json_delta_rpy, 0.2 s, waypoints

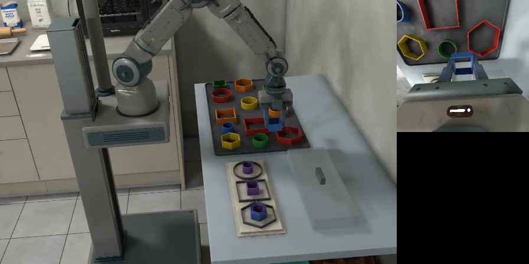R 543 -121 101, 0 0 -100, 100 0 0, 45. Base. Camera 255 -1524 949, 1 85 -52, 100 -5 -6

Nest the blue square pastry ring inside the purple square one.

{"arm": {"position": {"x": -23.0, "y": -51.3, "z": -0.1}, "rotation": {"roll": -0.1, "pitch": 0.1, "yaw": -0.1}, "grip": 0.39}, "base": {"forward": -0.1, "left": 0.0, "turn_left": 0.0}}
